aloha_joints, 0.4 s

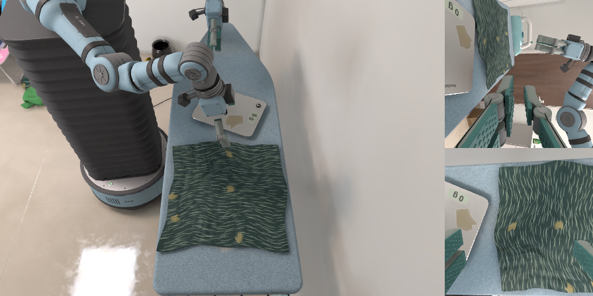R joints 51 49 62 41 -104 -12, 470 -531 1071, 29 2 -96, -15 -99 -7, 120. L joints 62 -21 17 69 -76 -10, 476 -203 1076, -15 -97 -22, -9 -21 97, 12. Torso joints 427. Camera 379 -1061 1735, 8 56 -82, 99 -14 1
[1.080, -0.371, 0.300, 1.208, -1.335, -0.175, 0.10, 0.891, 0.852, 1.078, 0.717, -1.816, -0.202, 1.00, 0.427]

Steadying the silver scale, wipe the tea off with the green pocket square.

[1.077, -0.372, 0.304, 1.206, -1.337, -0.172, 0.10, 0.970, 0.746, 1.018, 0.590, -1.838, -0.229, 1.00, 0.427]
